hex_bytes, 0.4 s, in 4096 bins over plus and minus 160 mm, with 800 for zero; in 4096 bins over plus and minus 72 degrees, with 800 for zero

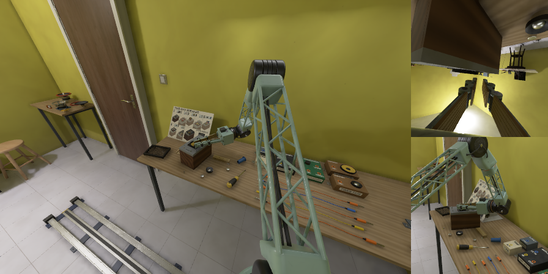R -53 542 770, -95 16 -25, 25 -1 -97, 19. Base. Head -24 32. Camera 722, 0 54 84, 100 0 0

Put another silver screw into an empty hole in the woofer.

78890E59878F9ED5C8D4F800800800800800
